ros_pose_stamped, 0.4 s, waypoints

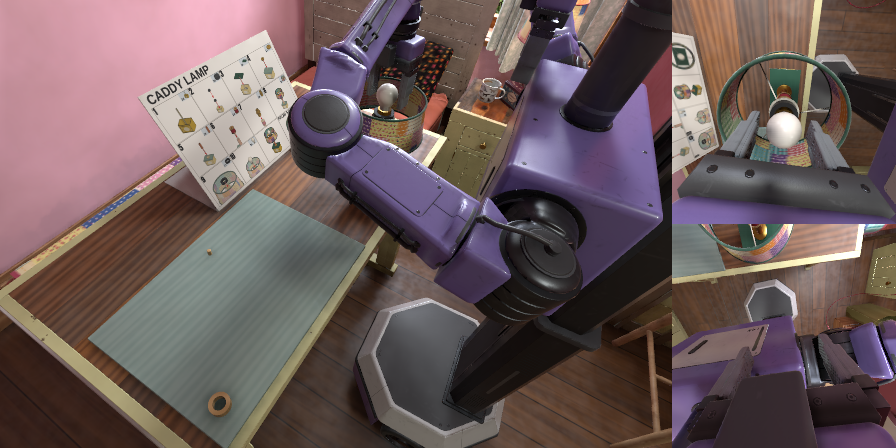R 147 -145 1166, 0 0 -100, 0 -100 0, 94. L 374 -116 1047, 0 0 -100, -98 20 0, 66. Base. Camera 175 546 1436, 26 -58 -77, -89 -46 5
right_pose: {position: {x: 0.1473, y: -0.1445, z: 1.1662}, orientation: {x: -1.000, y: 0.000, z: 0.001, w: 0.000}}
right_gripper: {position: 0.0940}
left_pose: {position: {x: 0.3743, y: -0.1163, z: 1.0472}, orientation: {x: 0.631, y: -0.775, z: 0.002, w: 0.001}}
left_gripper: {position: 0.0658}
base: {forward: 0.0000, left: 0.0000, turn_left: 0.000}

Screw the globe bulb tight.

right_pose: {position: {x: 0.1473, y: -0.1445, z: 1.1663}, orientation: {x: -1.000, y: 0.000, z: 0.001, w: 0.000}}
left_pose: {position: {x: 0.3659, y: -0.1062, z: 1.1170}, orientation: {x: 0.631, y: -0.776, z: 0.002, w: 0.001}}
left_gripper: {position: 0.0846}
base: {forward: 0.0000, left: -0.0001, turn_left: 0.000}
